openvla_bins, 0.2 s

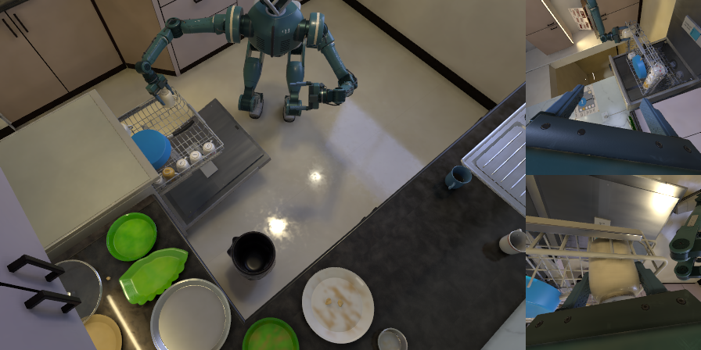R -525 -424 1877, 39 58 71, 49 -79 38, 73. L 137 -363 1574, -99 -1 12, 5 85 53, 98. Base. Camera 2158, 0 -43 -90

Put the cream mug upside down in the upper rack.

128 134 139 128 128 128 145 128 128 128 128 128 128 228 128 128 128
